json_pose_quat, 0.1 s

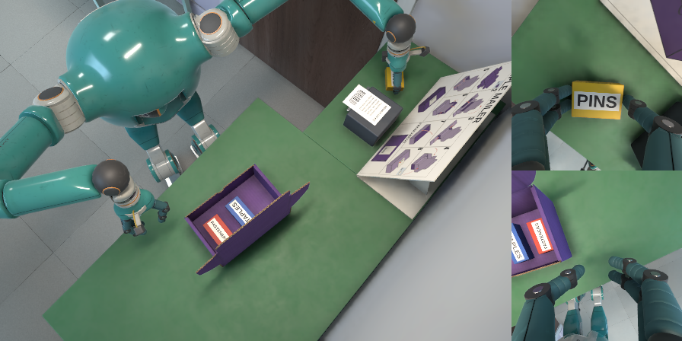R 473 -164 136, 21 -2 -98, -11 -99 0, 34, tips 0 -26 146, 12 25 146, -12 25 147. L 414 660 22, 11 17 -98, 84 -54 0, 71, tips 0 46 146, 12 -43 147, -12 -42 147. Base. Camera 813 -14 1159, -30 13 -95, 51 86 -4
{"right": {"position": [0.473, -0.164, 0.136], "rotation": [0.005, 0.993, -0.055, 0.104], "gripper": 0.034, "thumb": [0.000, -0.026, 0.146], "index": [0.012, 0.025, 0.146], "middle": [-0.012, 0.025, 0.147]}, "left": {"position": [0.414, 0.660, 0.022], "rotation": [0.050, -0.874, -0.475, -0.090], "gripper": 0.071, "thumb": [0.000, 0.046, 0.146], "index": [0.012, -0.043, 0.147], "middle": [-0.012, -0.042, 0.147]}, "base": [0.000, 0.000, 0.000]}

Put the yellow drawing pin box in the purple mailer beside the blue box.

{"right": {"index": [0.012, 0.025, 0.147]}, "left": {"gripper": 0.065, "index": [0.012, -0.036, 0.147], "middle": [-0.012, -0.040, 0.147]}}
